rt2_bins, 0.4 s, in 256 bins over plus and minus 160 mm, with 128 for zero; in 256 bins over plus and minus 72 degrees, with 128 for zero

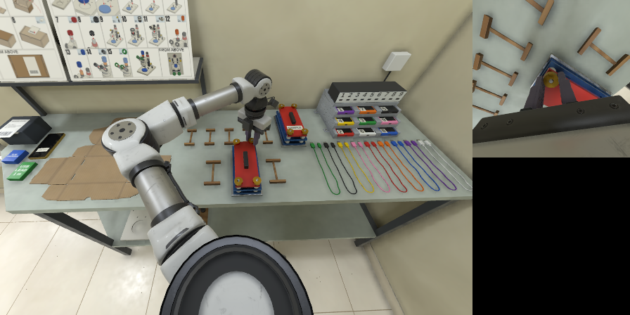R 737 -60 88, 0 0 -100, -67 -74 0, 25. Base. Head 0 50. Camera 247 0 566, 64 0 -77, 0 -100 0

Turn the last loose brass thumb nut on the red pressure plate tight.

0 128 128 128 128 128 126 162 128 128 128 128 128
